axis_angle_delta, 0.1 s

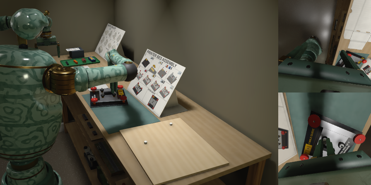R 564 -131 69, 0 0 -100, -97 24 0, 13. L 463 286 239, 0 0 -100, 78 -62 0, 110. Base. Camera -618 -1026 720, 78 47 -41, 52 -85 1

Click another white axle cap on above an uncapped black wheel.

right position: 0.0 0.0 -0.6; rotation: -0.57 -0.59 -0.57 0.1; gripper: 0.0
base: 0.0 0.0 0.0
